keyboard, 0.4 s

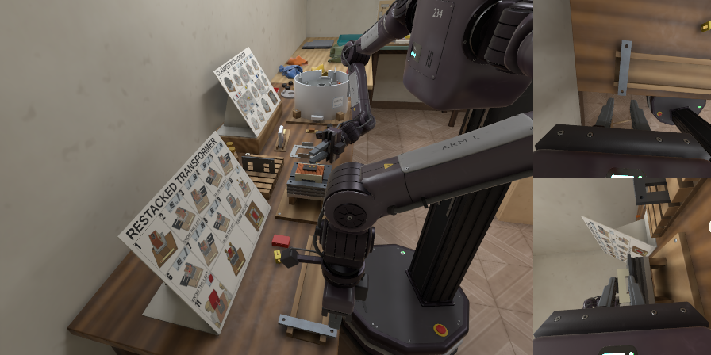R 123 503 830, -71 2 -70, 0 100 2, 21. L 99 539 316, 0 100 0, 28 0 96, 28. Base. Camera 629, -3 57 82, 100 6 0

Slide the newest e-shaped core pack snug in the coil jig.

R> a7 r1 s23
